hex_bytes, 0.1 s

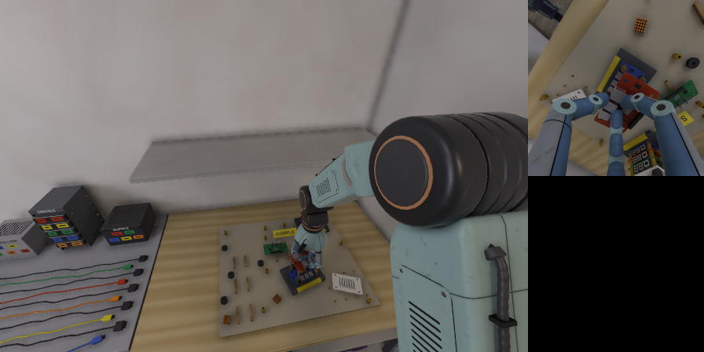R 143 602 400, 3 100 -5, -41 5 91, 16, tips 0 -19 146, 12 8 145, -12 7 144. Base. Camera 734, 0 56 83, 100 0 0

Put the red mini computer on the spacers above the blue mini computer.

80280B823800800800FEA800800800800800800800800800800800800
